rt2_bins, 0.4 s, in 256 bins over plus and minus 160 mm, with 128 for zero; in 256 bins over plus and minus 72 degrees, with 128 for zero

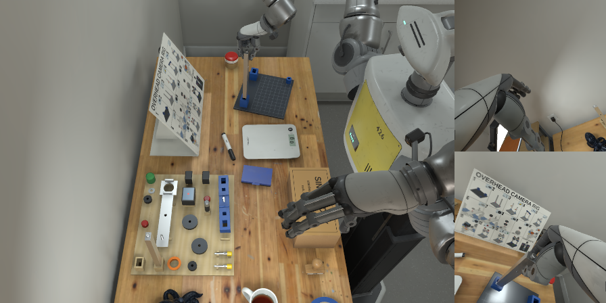R 320 -586 267, 3 3 -100, 89 -46 2, 3, tips 16 35 134, 17 61 135, 7 48 68, -11 46 60. L 384 287 659, 49 3 -87, -87 -1 -49, 104, tips 9 10 133, 25 -112 135, 6 -113 135, -11 -113 131. Base. Camera 571 541 1229, -9 -58 -81, -99 16 0

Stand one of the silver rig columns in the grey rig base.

0 129 128 124 128 128 128 255 128 128 128 128 128 128 128 128 128 128 128 128 128 128 128 128 128 128 0 128 128 128 128 128 128 128 128 128 128 128 128 128 128 128
